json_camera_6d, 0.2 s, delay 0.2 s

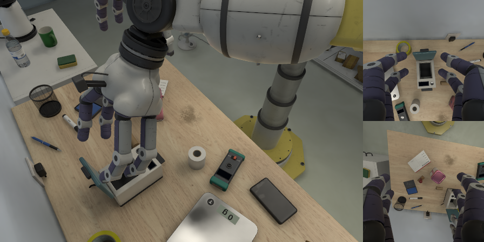R -138 -251 812, 1 62 78, 71 55 -45, 202, tips 29 -117 235, 29 116 235, -29 116 235, -29 -116 235. L -170 68 629, -39 78 49, -56 -63 54, 102, tips 29 64 234, 29 -63 235, -29 -63 234, -29 64 235. Camera 742, -1 -62 -78
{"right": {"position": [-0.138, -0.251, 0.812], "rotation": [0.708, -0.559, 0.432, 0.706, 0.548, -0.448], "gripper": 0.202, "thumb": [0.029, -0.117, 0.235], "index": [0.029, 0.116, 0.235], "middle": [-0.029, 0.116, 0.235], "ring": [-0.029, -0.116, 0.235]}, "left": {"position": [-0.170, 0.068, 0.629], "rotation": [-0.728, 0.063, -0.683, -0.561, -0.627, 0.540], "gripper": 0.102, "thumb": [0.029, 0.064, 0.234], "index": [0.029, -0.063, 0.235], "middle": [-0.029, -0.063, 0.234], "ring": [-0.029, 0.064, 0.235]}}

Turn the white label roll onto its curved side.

{"right": {"position": [-0.138, -0.250, 0.812], "rotation": [0.708, -0.560, 0.431, 0.706, 0.549, -0.447], "gripper": 0.202, "thumb": [0.029, -0.117, 0.235], "index": [0.029, 0.116, 0.235], "middle": [-0.029, 0.116, 0.235], "ring": [-0.029, -0.116, 0.235]}, "left": {"position": [-0.109, 0.059, 0.666], "rotation": [-0.900, 0.053, -0.433, -0.345, -0.693, 0.633], "gripper": 0.091, "thumb": [0.029, 0.059, 0.234], "index": [0.029, -0.058, 0.234], "middle": [-0.029, -0.058, 0.234], "ring": [-0.029, 0.058, 0.235]}}
